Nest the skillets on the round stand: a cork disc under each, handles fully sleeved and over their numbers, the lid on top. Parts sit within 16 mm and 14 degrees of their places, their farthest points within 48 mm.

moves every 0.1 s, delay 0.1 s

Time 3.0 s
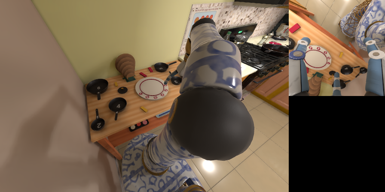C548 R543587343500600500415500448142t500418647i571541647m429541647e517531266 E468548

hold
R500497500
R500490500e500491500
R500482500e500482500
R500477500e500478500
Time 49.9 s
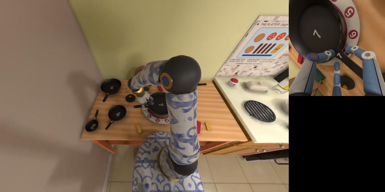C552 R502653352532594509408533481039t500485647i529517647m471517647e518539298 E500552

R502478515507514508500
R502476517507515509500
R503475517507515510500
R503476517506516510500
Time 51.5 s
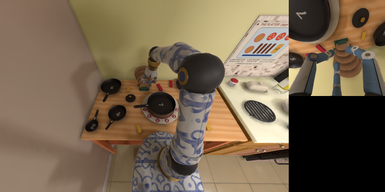C552 R505625388490596525431475568039t500485647i529517647m471517647e529537296 E500552

R503500529501515512500
R504500529501515512500
R504500529500515512500
R503500529500514512500
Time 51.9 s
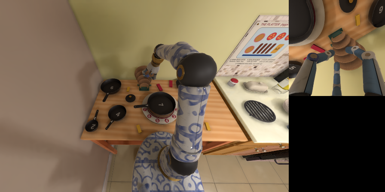C552 R506625401480593529454465581039t500485647i529517647m471517647e531541304 E500552

R503500529499514513500
R504500529499515513500
R504500529499514513500
R503501529498514513500
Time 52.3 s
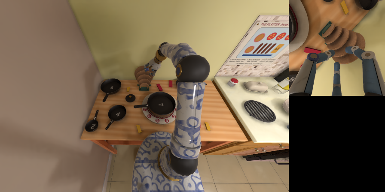C552 R507625414469589533480460590039t500485647i529517647m471517647e534548313 E500552

R503501529498514513500
R503500529498514513500
R503499528497513513500
R503500523497510511500
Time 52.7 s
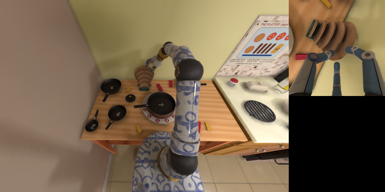C552 R508625427460584536507463593039t500485647i529517647m471517647e537556322 E500552

R503500517498508508500
R501500510500505505500
R500500504
hold
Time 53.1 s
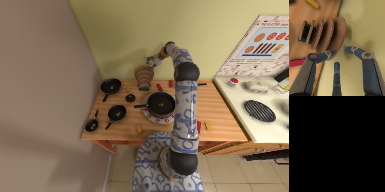C552 R509625433455581538520468592039t500485647i529517647m471517647e539563328 E500552

R500499500500500500500
hold
hold
R496506501
R492511502500500501500
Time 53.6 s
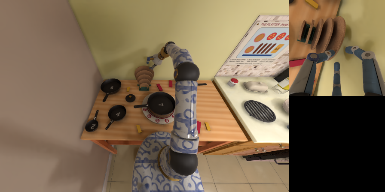C552 R509625433455581538520467592039t500485647i529517647m471517647e539563328 E500552

R491513500
R493512498
R497507496
R499503494
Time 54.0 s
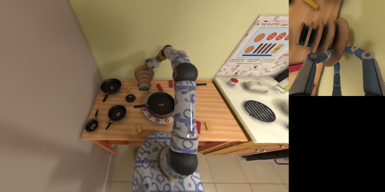C552 R505631433454580538520468592039t500485647i529517647m471517647e538564329 E500552

hold
hold
Rt500498501
Rt500497501
Rt500509499
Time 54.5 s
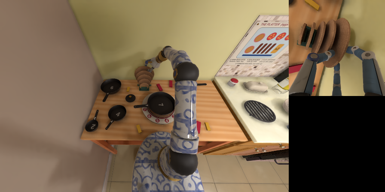C552 R505631432454580538520468592039t500485646i529517647m471517647e538563328 E500552

Rt500521490
hold
hold
Ri500497500m500497500
